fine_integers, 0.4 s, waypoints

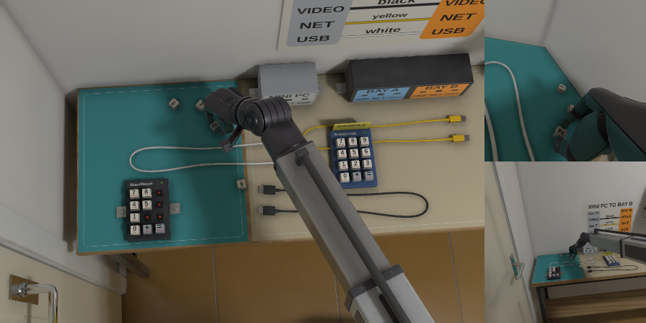R 842 171 17, -7 16 -99, 94 34 -1, 0, tips 16 35 121, 16 63 122, 6 33 78, -8 29 70, -16 31 61. Base. Camera 384 285 1340, 26 -10 -96, -34 -94 1
84154,17103,1653,-17183,-24485,-1325,0,1558,3501,12108,1574,6261,12227,639,3315,7758,-802,2921,7037,-1643,3102,6111,0,0,0

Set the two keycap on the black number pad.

83659,17744,3920,-18048,-23891,-1394,0,1658,4647,11772,1788,5164,11979,740,3177,7228,-795,2837,6522,-1596,3063,5835,-4,2,4
